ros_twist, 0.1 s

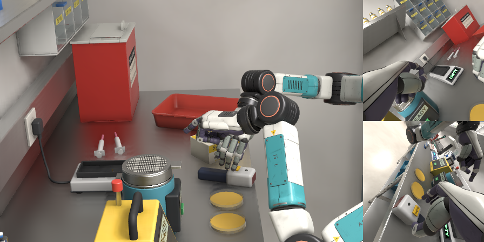R 440 -245 966, 25 0 -97, 31 95 8, 63, tips 15 9 122, 21 86 123, 4 86 123, -12 87 120, -28 88 105. L 519 -87 1075, 43 -19 -89, -80 38 -46, 0, tips 33 -78 94, 29 -110 116, 5 -29 74, -8 -26 68, -19 -28 64. Camera 497 1218 1655, 5 -93 -36, -100 -4 -4

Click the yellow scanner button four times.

right_twist: {linear: {x: 0.000, y: -0.002, z: -0.032}, angular: {x: 0.05, y: 0.38, z: 0.00}}
right_gripper: {position: 0.063}
right_thumb: {thumb_x: 0.000, thumb_y: 0.000, thumb_z: 0.000}
right_index: {index_x: 0.000, index_y: 0.000, index_z: 0.000}
right_middle: {middle_x: 0.000, middle_y: 0.000, middle_z: 0.000}
right_ring: {ring_x: 0.000, ring_y: 0.000, ring_z: 0.000}
right_little: {little_x: 0.000, little_y: 0.000, little_z: 0.000}
left_twist: {linear: {x: 0.000, y: 0.000, z: 0.000}, angular: {x: 0.00, y: 0.00, z: 0.00}}
left_gripper: {position: 0.000}
left_thumb: {thumb_x: 0.000, thumb_y: 0.000, thumb_z: 0.000}
left_index: {index_x: 0.000, index_y: 0.000, index_z: 0.000}
left_middle: {middle_x: 0.000, middle_y: 0.000, middle_z: 0.000}
left_ring: {ring_x: 0.000, ring_y: 0.000, ring_z: 0.000}
left_little: {little_x: 0.000, little_y: 0.000, little_z: 0.000}
